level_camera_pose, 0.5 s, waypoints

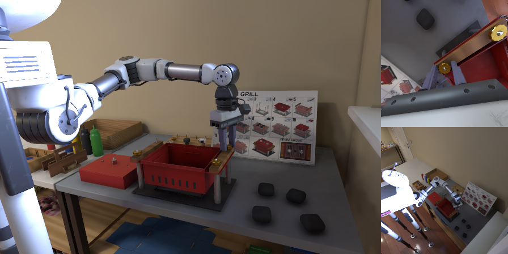R 103 277 725, 0 100 1, -74 1 -67, 33. Base. Camera 423, -2 28 96, 100 6 0
R526569431500600501426501433033 B500500500

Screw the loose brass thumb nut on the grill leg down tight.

R526569431500600501425501433000
